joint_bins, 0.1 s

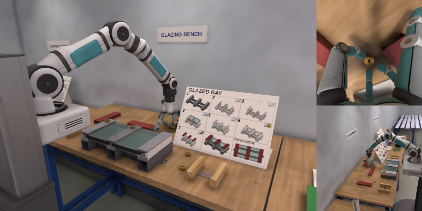R joints 15 57 78 0 45 75, 672 -167 16, 0 0 -100, 0 -100 0, 37, tips 0 -27 133, 113 -37 130, 16 22 133, -16 22 132, -108 -35 133. Torso joints 753. Base. Camera -368 -769 512, 80 52 -30, 54 -84 -2

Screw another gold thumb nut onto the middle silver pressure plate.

128 130 127 129 127 127 60 128 128 128 128 128 128 128 128 128 128 128 128 128 128 128 128 128 128 128
